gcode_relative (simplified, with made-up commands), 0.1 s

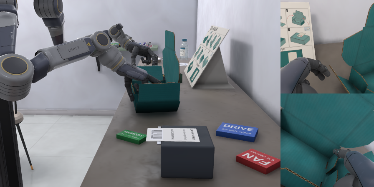R 500 -102 55, 10 12 -99, 98 16 12, 96, tips 24 21 127, 24 133 108, 6 138 114, -10 40 66, -22 39 60. L 494 227 109, 15 -63 -76, -99 -6 -14, 70, tips 15 -4 124, 24 -89 125, 7 -90 125, -10 -41 66, -21 -39 59. Base. Camera 591 -1119 342, -8 96 -26, 100 8 -1

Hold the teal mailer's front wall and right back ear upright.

T1 G91 G1 X0.0 Y0.0 Z0.0 A0.0 B0.0 C0.0 S84.5
T2 G91 G1 X0.4 Y-3.3 Z-6.7 A0.0 B0.0 C0.0 S69.6
